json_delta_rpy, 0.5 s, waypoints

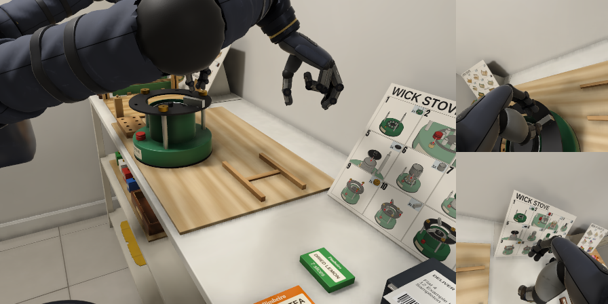R 610 -330 261, 0 1 -100, 77 -64 0, 56, tips 15 11 124, 24 82 125, 6 82 126, -10 40 66, -21 39 60. L 531 -3 222, 3 2 -100, -91 -42 -4, 20, tips 15 -30 125, 24 -64 125, 6 -65 126, -10 -41 65, -21 -39 59. Base. Camera 103 -832 479, 49 76 -43, 85 -53 2

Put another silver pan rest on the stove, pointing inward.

{"right": {"position": {"x": -0.2, "y": -0.1, "z": 0.1}, "thumb": {"thumb_x": 0.0, "thumb_y": -0.3, "thumb_z": 0.0}, "index": {"index_x": 0.0, "index_y": 0.2, "index_z": 0.0}, "middle": {"middle_x": 0.0, "middle_y": 0.1, "middle_z": 0.0}, "little": {"little_x": 0.3, "little_y": -0.1, "little_z": 0.0}}, "left": {"position": {"x": -0.2, "y": -0.1, "z": -0.1}, "grip": 0.71, "thumb": {"thumb_x": -0.1, "thumb_y": 41.4, "thumb_z": -1.7}, "index": {"index_x": -7.5, "index_y": -41.3, "index_z": -1.7}, "middle": {"middle_x": -0.8, "middle_y": 21.1, "middle_z": -47.9}, "ring": {"ring_x": 0.0, "ring_y": 0.6, "ring_z": 1.0}, "little": {"little_x": 0.1, "little_y": 0.1, "little_z": 0.2}}}
